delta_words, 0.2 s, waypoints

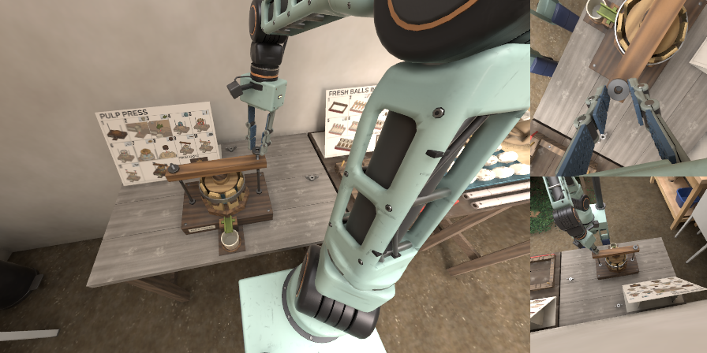R -21 375 423, -10 98 -15, -83 0 56, 31. Base. Camera 668, 0 78 63, 100 0 0

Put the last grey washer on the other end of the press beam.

R down 9 away 1 tipaway 0 close 9 B500500500
